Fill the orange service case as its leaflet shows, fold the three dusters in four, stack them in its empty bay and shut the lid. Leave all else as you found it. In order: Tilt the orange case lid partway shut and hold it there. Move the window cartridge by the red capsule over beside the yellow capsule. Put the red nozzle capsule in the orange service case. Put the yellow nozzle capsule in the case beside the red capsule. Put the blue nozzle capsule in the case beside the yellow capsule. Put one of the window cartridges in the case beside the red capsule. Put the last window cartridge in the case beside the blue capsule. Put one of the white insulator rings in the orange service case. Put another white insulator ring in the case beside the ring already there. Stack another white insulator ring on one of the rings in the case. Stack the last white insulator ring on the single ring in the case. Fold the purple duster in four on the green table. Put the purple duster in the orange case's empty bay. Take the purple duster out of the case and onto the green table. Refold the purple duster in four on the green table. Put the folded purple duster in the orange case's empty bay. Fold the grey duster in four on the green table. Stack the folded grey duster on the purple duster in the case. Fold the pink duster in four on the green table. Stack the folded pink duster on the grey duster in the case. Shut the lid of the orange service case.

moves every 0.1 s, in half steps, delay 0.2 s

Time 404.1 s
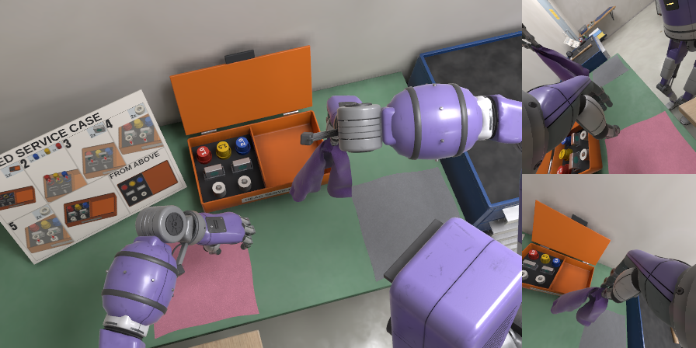C566 R537734374500600494501506600000t516539625i523550626m508548625r490543555e612683347 L483776331502600501404502473041t515481624i521425625m504425625r488425621e445725256

hold
hold
hold
hold
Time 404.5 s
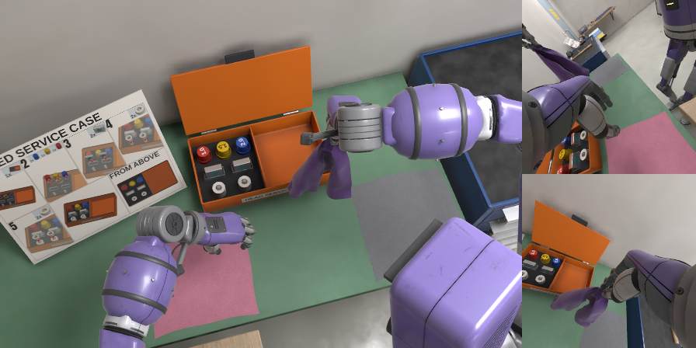C566 R537734374500600494501506600000t516539625i523550626m507548625r490543555e612683347 L483776331502600501404502473041t515481624i521425625m504425625r488425621e445725256

hold
hold
hold
hold
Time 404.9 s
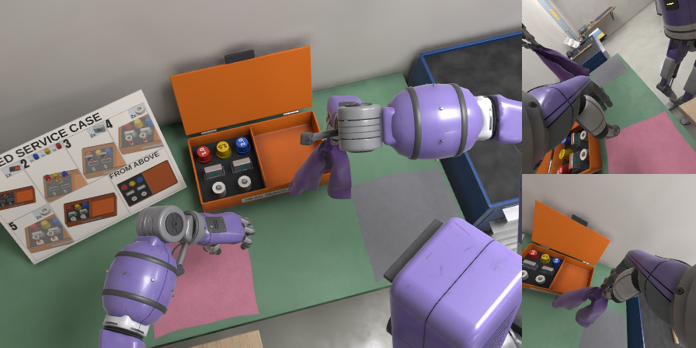C566 R537734374500600494501506600000t516539625i523550626m508548625r490543555e612683347 L483776331502600501404502473041t515481624i521425625m504425625r488425621e445725256

hold
hold
hold
hold
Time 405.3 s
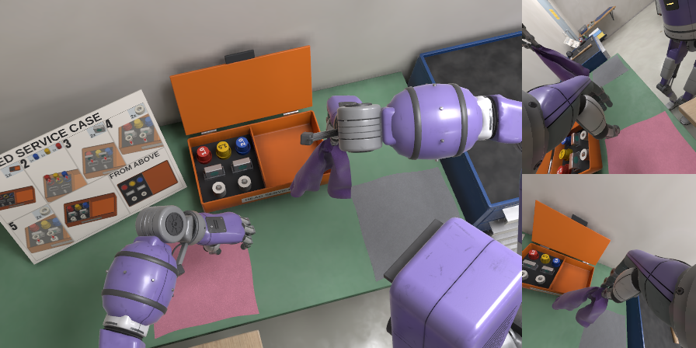C566 R537734374500600494501506600000t516539625i523550626m508548625r490543555e612683347 L483776331502600501404502473041t515481624i521425625m504425625r488425621e445725256

hold
hold
hold
hold
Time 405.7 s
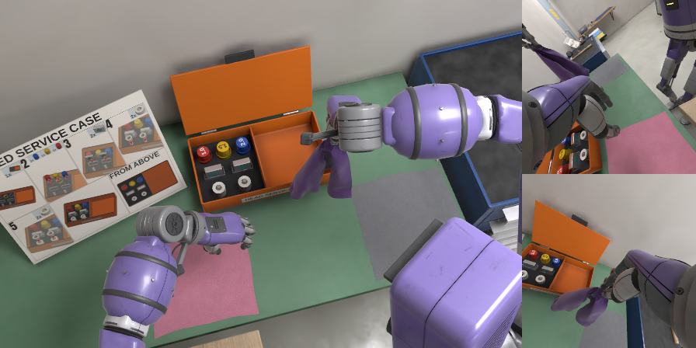C566 R537734374500600494501506600000t516539625i523550626m507548625r490543555e612683347 L483776331502600501404502473041t515481624i521425625m504425625r488425621e445725256

hold
R497510492
R491522484
R488528479
R489526481497500500500
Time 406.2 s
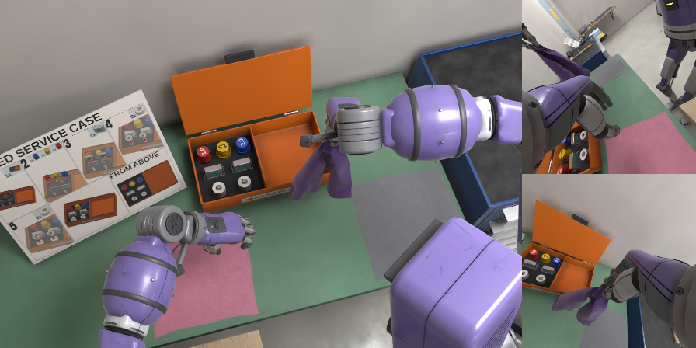C566 R536736373500600494501506600000t516539625i523550626m507548625r490543555e611684348 L483776331502600501404502473041t515481624i521425625m504425625r488425621e445725256

R489526481
R489526481
R491526480498500501500e487500499
R491526480
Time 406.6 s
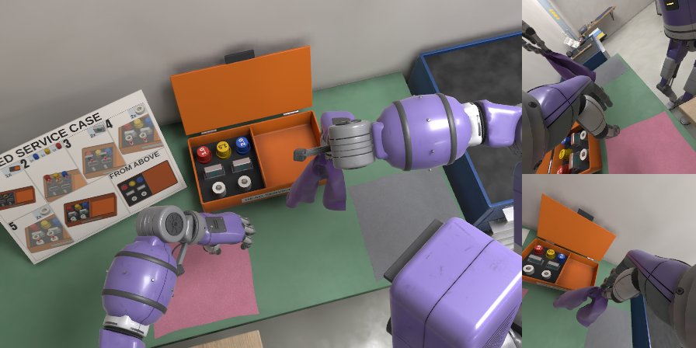C566 R533742368500600493501507600000t516539625i523550626m508548625r490543555e609685348 L483776331502600501404502473041t515481624i521425625m504425625r488425621e445725256

R489526481497500500500
R489528481497500500500
R489526481
R491526480498500501500
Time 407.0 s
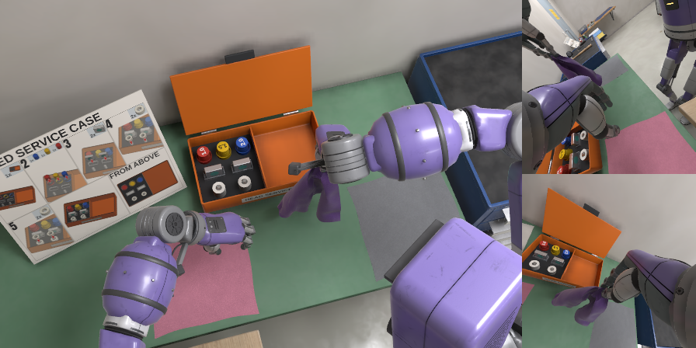C566 R531748364500600491501509600000t516539625i523550626m508548625r490543555e606686349 L483776331502600501404502473041t515481624i521425625m504425625r488425621e445725256

R491526480497500500500
R490526483
R490528483
R490528483498500501500
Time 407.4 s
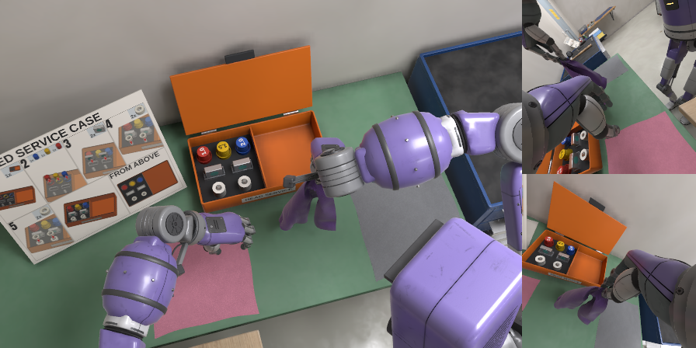C566 R529753360500600490501510600000t516539625i523550626m508548625r490543555e602688349 L483776331502600501404502473041t515481624i521425625m504425625r488425621e445725256

R490528483
R491530487
R492530489e481510501
R493532490e486506500
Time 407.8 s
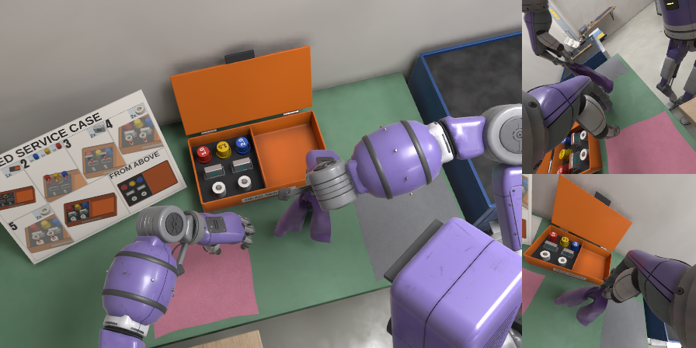C566 R527759357500599490501510599000t516539625i523550626m508548625r490543555e599691350 L483776331502600501404502473041t515481624i521425625m504425625r488425621e445725256

R494534492
R495534493
R494534499
R495532503
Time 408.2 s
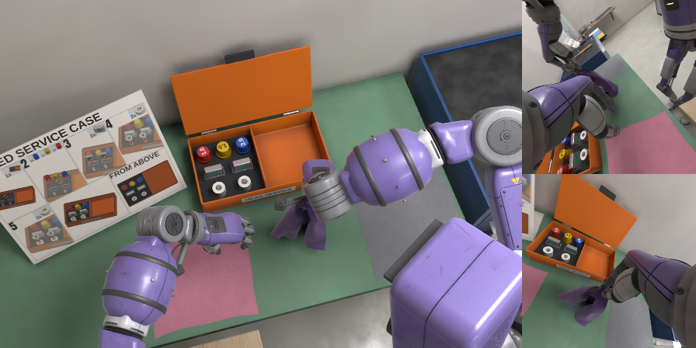C566 R526766355500599489501511599000t516539625i523550626m508548625r490543555e596693351 L483775331502600501404502473041t515481624i521425625m504425625r488425621e445725256

R494532509
R493530515
R492528520
R495524523
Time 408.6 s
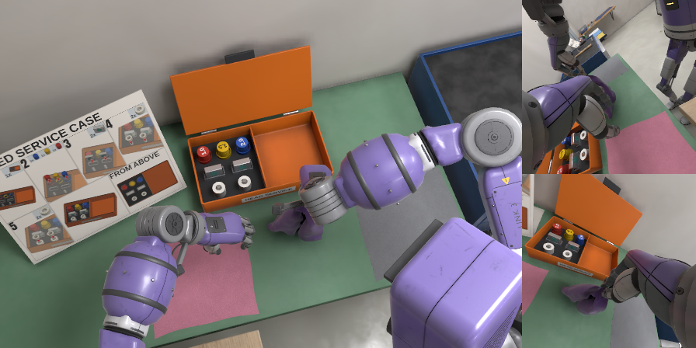C566 R524774357500599489501511599000t516539625i523550626m508548625r490543555e594697352 L483776331502600501404502473041t515481624i521425625m504425625r488425621e445725256

R495522523
R495522523
R493522525
R494524526e492514503
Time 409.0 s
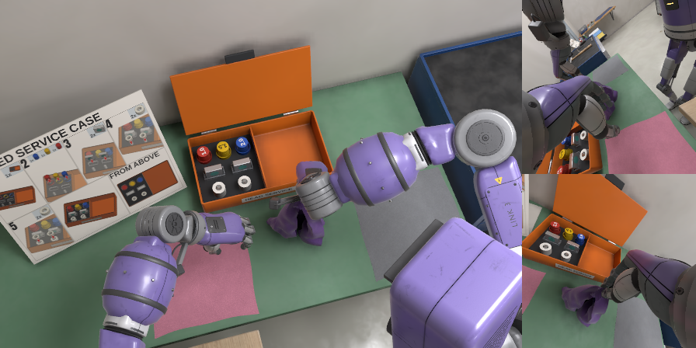C566 R523778362500599489501511599000t516539625i523550626m508548625r490543555e593701354 L483776331502600501404502473041t515481624i521425625m504425625r488425621e445725256

R493524525e492514503
R493522525e492514503
R496522525
R494520526
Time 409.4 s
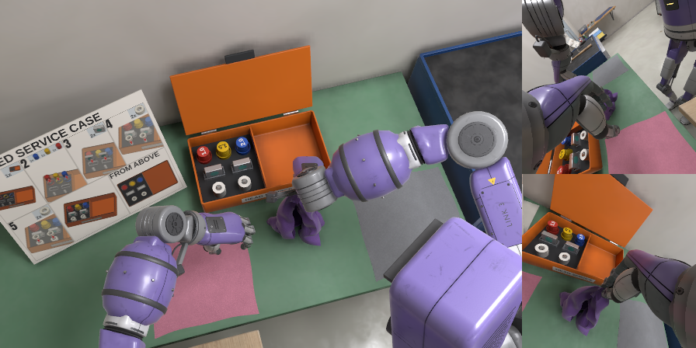C566 R522783367500599489501511599000t516539625i523550626m508548625r490543555e591704354 L483776331502600501404502473041t515481624i521425625m504425625r488425621e445726256

R494522526
R493522525
R493522525
R494522526500500500500e496528505
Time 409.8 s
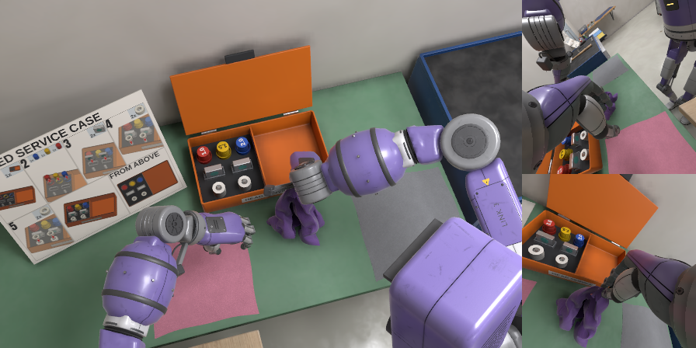C566 R520788372500599489501511599000t516539625i523550626m508548625r490543555e590708355 L483775331502600501404502473041t515481624i521425625m504425625r488425621e445726256

R494522526e499540508
R495522523
R498516514
hold
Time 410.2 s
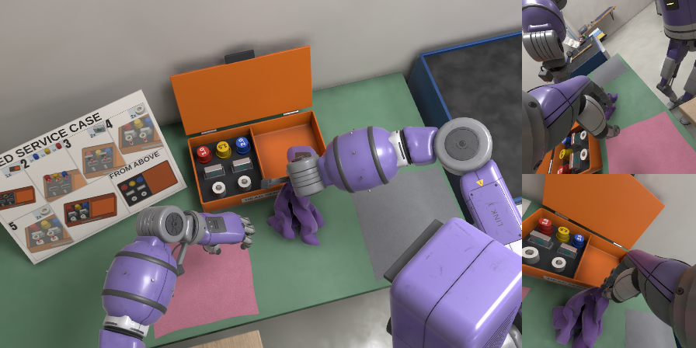C566 R519792378500599489501511599000t516539625i523550626m508548625r490543555e590715356 L483776331502600501404502473041t515481624i521425625m504425625r488425621e445725256

R500500500
hold
L503502500500498500500t500497500i500503500m500503500r500503500
L518512505498486501500t500495500i500505500m500505500r500505500
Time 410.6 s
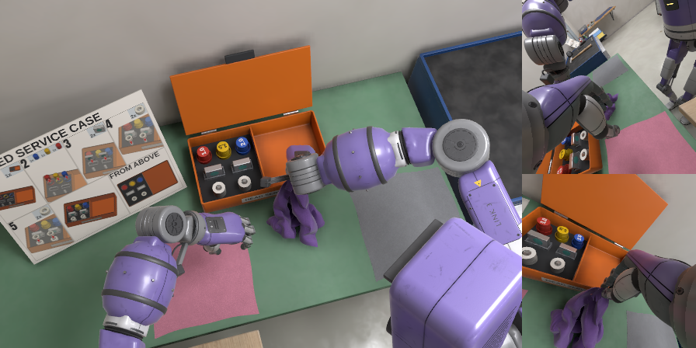C566 R519793378500599489501511599000t516539625i523550626m508548625r490543555e590715356 L483775331502600501404502473041t515481624i521425625m504425625r488425621e445725256

L534522510498472501500i500505500m500505500
L544528513500466500500t500496500i500505500m500505500r500505500
L544528513500464500500t500497500i500505500m500505500r500505500
L544528513501464502500t500497500
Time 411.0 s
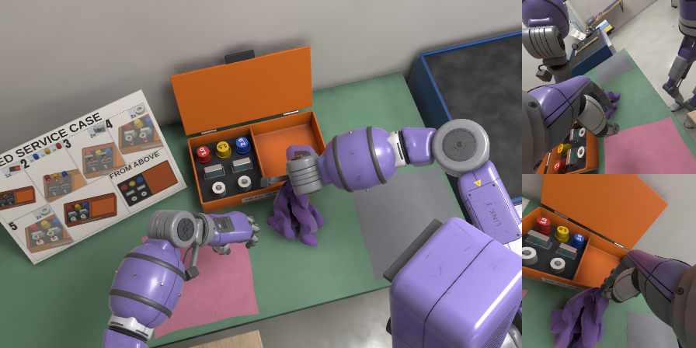C566 R519793378500599489501511599000t516539625i523550626m508548625r490543555e590715356 L490780333501600500411501455029t515476624i521432625m504432625r488431621e445726255

L545528512501464502500t500497500
L545526512500466500500i500502500
L545528512500466500500t500492498i500505499m500503499e502494516
L545528512500464500500t499500500i500501500m500501500
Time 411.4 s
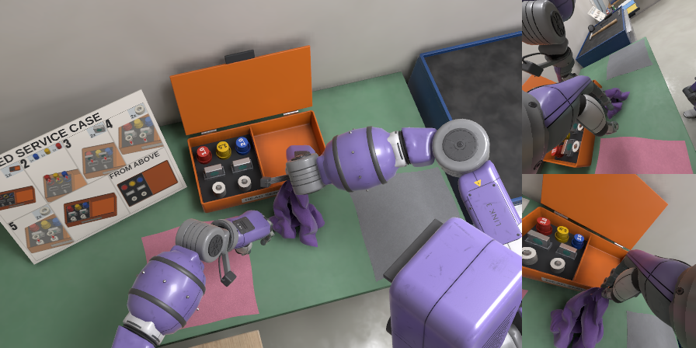C566 R519793378500599489501511599000t516539625i523550626m508548625r490543555e590715356 L499786336500600500426500433023t515473624i521435625m504435625r488434621e445727257

L544526513500464500500t500500501i500499500m500499500
L544528513500464500500
L544528513502464499500
L542528514502464499500i500499500
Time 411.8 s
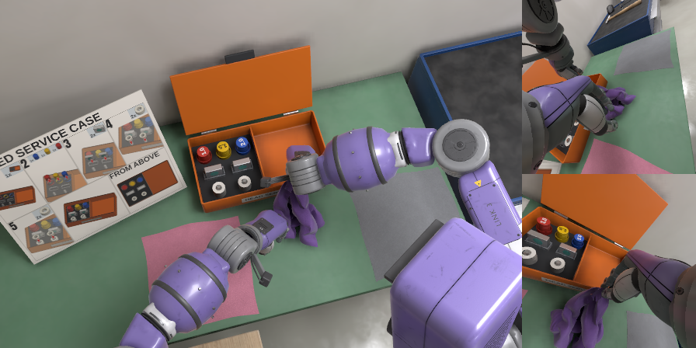C566 R519793378500599489501511599000t516539625i523550626m508548625r490543555e589715356 L507791338500600500443500418021t515472625i521436625m504435625r488434621e446727263

L538524515500466500500
L538524515501464502500
L535524515501464502500e520528552
L533524516503464500500e523528553
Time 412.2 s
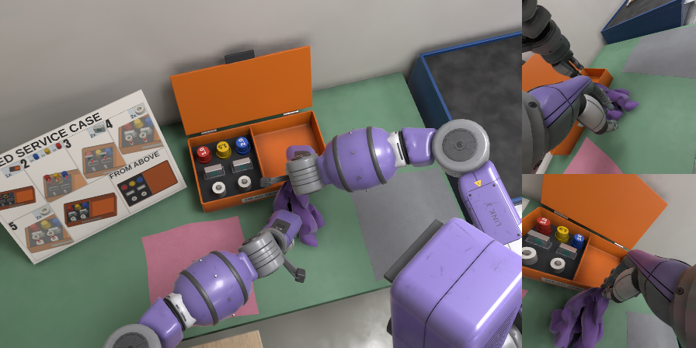C566 R519793378500599489501511599000t516539625i523550626m508548625r490543555e589715356 L516797341500600500465500406022t515472625i521435625m504434625r488434621e449732272

L530524515502464499500
L528522515502464499500
L526522516500464500500
L527522518501466502500
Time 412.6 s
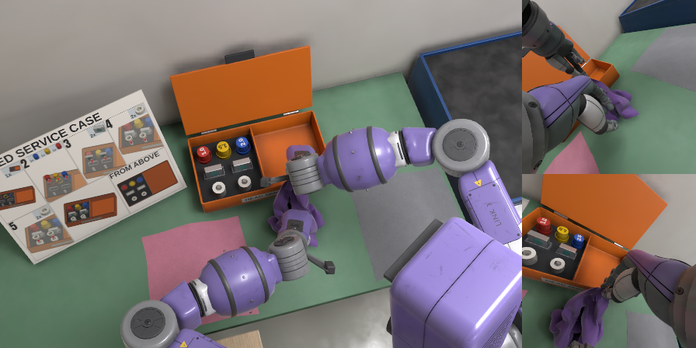C566 R519793378500599489501511599000t516539625i523550626m508548625r490543555e590715356 L522802344500600501491501400022t515472625i521435625m504434625r488434621e455739283

L527526518503464500500
L526536516503466500500
L520544515501472502500e541536537
L512554514500484500500e531532522
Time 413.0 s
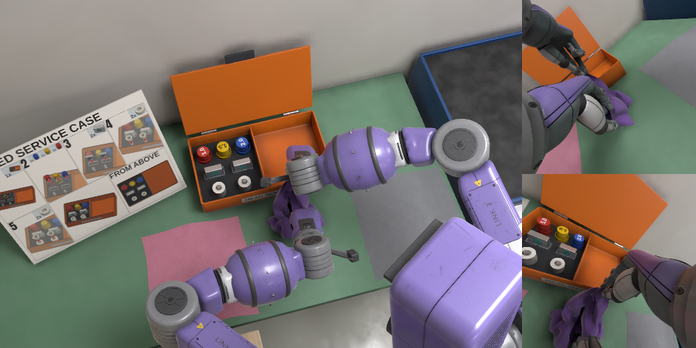C566 R519793378500599489501511599000t516539625i523550626m508548625r490543555e590715356 L528808348500600502517502401022t515472625i521435625m504434625r488434621e463748293

L503558510500494500500e516530506
L498544504e508522497
L498524501
L500512500
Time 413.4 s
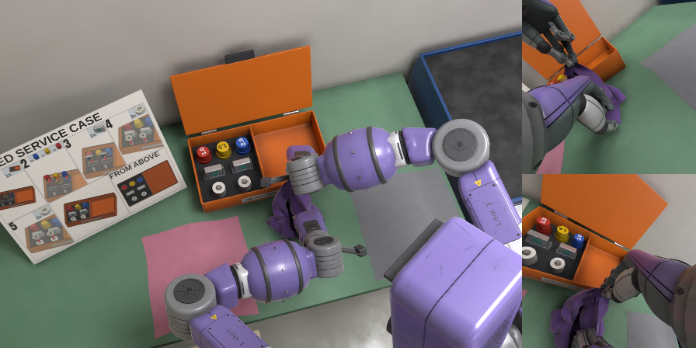C566 R519793378500599489501511599000t516539625i523550626m508548625r490543555e590715356 L529819350499600502524502403022t515472625i521435625m504434625r488434621e467754295

L502508499
L500506500
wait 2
R500504500 L501506494t501501499
R499508498 L501506492
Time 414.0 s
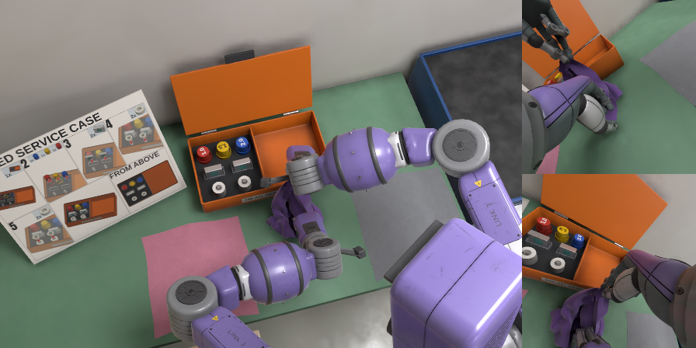C566 R519793378500599489501511599000t516539625i523550626m508548625r490543555e589715356 L529820350500600502524502403022t514471625i521435625m504434625r488434621e468754295

R500510497 L502504489497500500500
R500510497 L504504488
R500510497 L504504488497500500500
R500510497 L504504488497500500500m500501500
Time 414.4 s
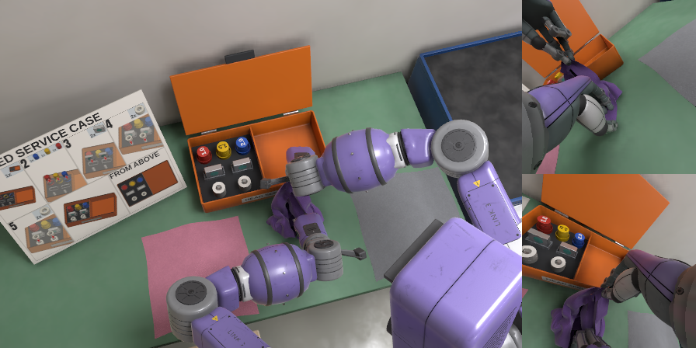C566 R519795378500599489501511599000t516539625i523550626m508548625r490543555e589716356 L530820349500600501524501403022t515472624i521434625m504434625r488434621e468755295

R500510497 L502504486494500499500
R500510497 L502504486t500499501
R500510497 L504504488m501500501
R500510497 L504504488496500501500i500501501
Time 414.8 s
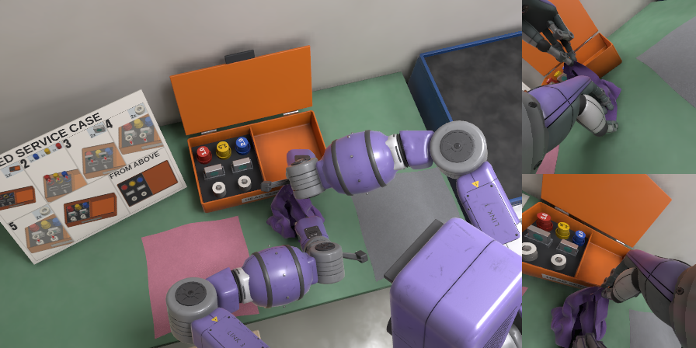C566 R519797377500599489501511599000t516539625i523550626m508548625r490543555e589717357 L530820346500600499524499403022t515472624i521434625m504435625r488434621e467755294

R500510497 L504504488
R500510497 L504502488
R500506497 L501496492497502500500
L500488497
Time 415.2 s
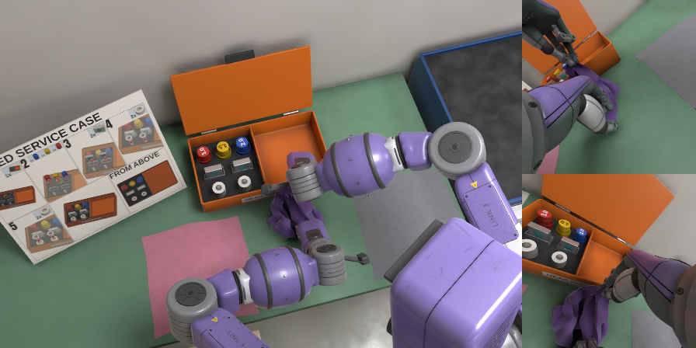C566 R519799377500599489501511599000t516539625i523550626m508548625r490543555e589719357 L531819344500600498524498403021t515471625i521435626m505435626r488434621e467755294

L500478503503500500500i500500499m499500499e496486505
L499476506508500501500e496486505
L498484504508500501500
hold
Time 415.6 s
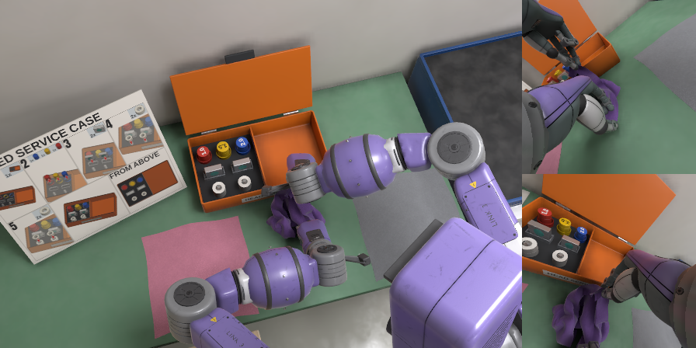C566 R519799376500599489501511599000t516539625i523550626m508548625r490543555e589719357 L531816344500600499524499403021t515471625i521436626m504435625r488434621e467753295

hold
L500500500
L500500503
L499506513
L499514520
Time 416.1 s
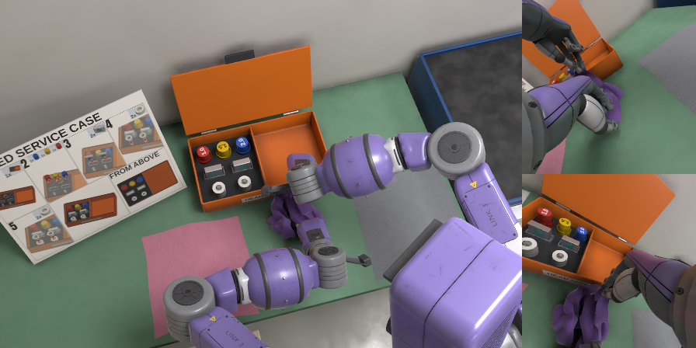C566 R519799376500599489501511599000t516539625i523550626m508548625r490543555e589719357 L531815345500600502524502403021t515471625i521435625m504435625r488434621e467753295

L500518517
L498518511
L498516504
L500512500
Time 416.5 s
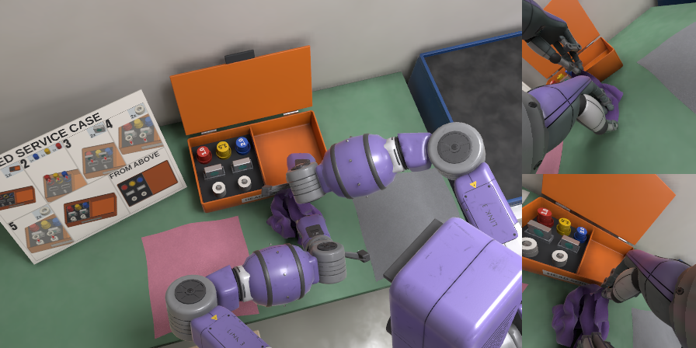C566 R519799376500599489501511599000t516539625i523550626m508548625r490543555e589719357 L531818348500600502524502403021t515471625i521435625m504435625r488434621e468754295

L500508500
L500506500
hold
hold
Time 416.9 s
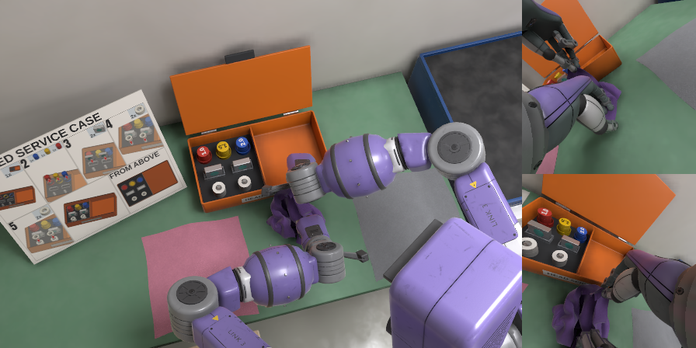C566 R519799376500599489501511599000t516539625i523550626m508548625r490543555e589719357 L531820348500600502524502403021t515471625i521435625m504435625r488434621e468755295

L498500501
L498494501500504500500t500501499
L496492501501514502500
L492494499501522502500t500501500
L492500499500526500500e480478485
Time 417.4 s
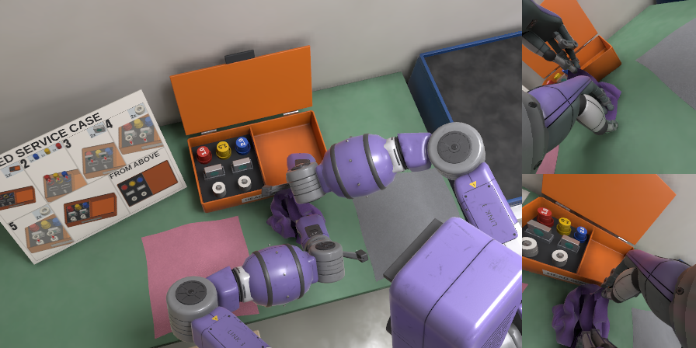C566 R519799376500599489501511599000t516539625i523550626m508548625r490543555e589719357 L530819348499600502517502402022t515472624i521435625m504435625r488434621e467754294

L492502499500524500500
L494504499500516500500
L499508498
L500508500
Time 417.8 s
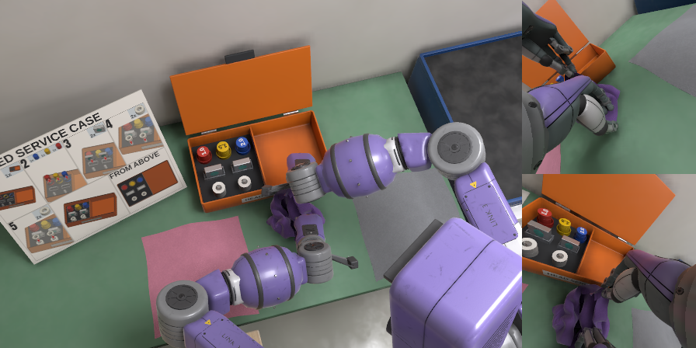C566 R519799376500599489501511599000t516539625i523550626m508548625r490543555e589719357 L529819348500600502504502400022t515472624i521435625m504435625r488434621e463751292

L500506500
Lt500499500
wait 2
L500498497507500500500
L501488494514500500500t501499500
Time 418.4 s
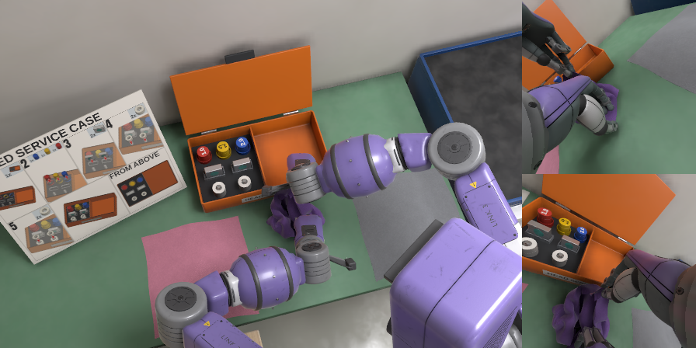C566 R519799376500599489501511599000t516539625i523550626m508548625r490543555e589719357 L529820348500600502503502400022t515472624i521435625m504435625r488434621e463751291

L501482492517500500500
L501478492518500502500
L501480492518500502500
L501482494516500501500
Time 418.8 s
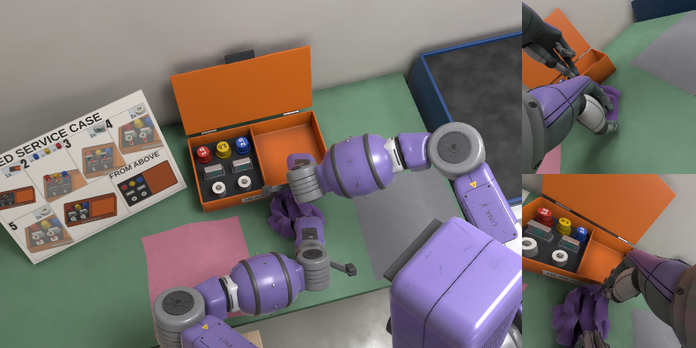C566 R519799376500599489501511599000t516539625i523550626m508548625r490543555e589719357 L529817347500599512503512401021t515471624i521435625m504435625r488434621e462753288

L500490497510500500500
hold
hold
hold
